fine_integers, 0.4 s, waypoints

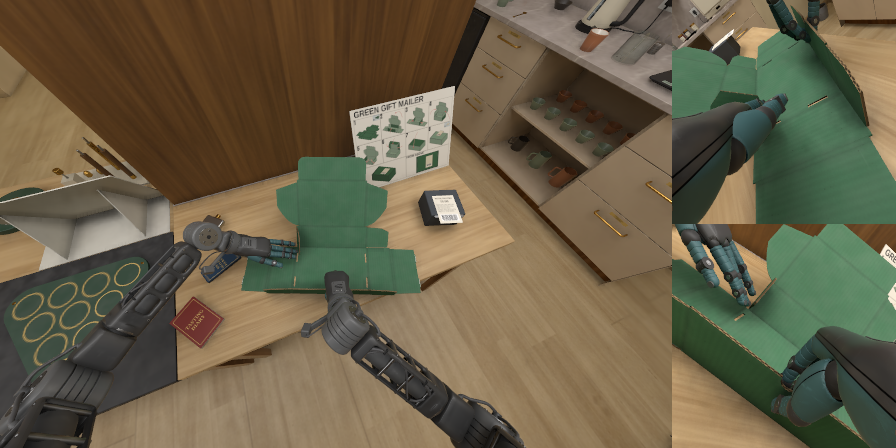R 388 10 830, 7 2 -100, 99 9 7, 0, tips 16 40 124, 21 52 125, 3 51 124, -12 49 121. L 491 233 802, 1 0 -100, -18 98 0, 27, tips 56 -104 74, 27 -144 97, 5 -148 109, -18 -145 97. Base. Head 0 60. Camera 227 0 1504, 50 0 -87, 0 -100 0
38762,1044,82990,20879,22929,972,0,1599,4001,12362,2134,5210,12481,332,5094,12448,-1221,4919,12122,49142,23308,80199,-2758,31173,13,2713,5584,-10355,7450,2657,-14351,9675,457,-14785,10865,-1807,-14535,9709,0,0,0,-2,10471

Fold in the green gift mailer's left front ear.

38654,745,82010,20943,22878,790,0,1895,7097,10763,1934,3506,11680,433,4191,12048,-1146,4452,11972,47478,32479,80424,-2636,31254,260,2896,5587,-10357,7443,2727,-14373,9655,457,-15385,10165,-1846,-14545,9599,-3,6,-1,-16,10470
